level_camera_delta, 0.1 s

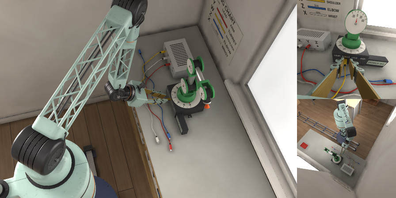R 160 1638 889, 77 60 21, 26 1 -96, 23. Base. Camera 1718, 4 88 47, 100 -5 0

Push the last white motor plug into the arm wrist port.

R487490484499515500500 B500500500
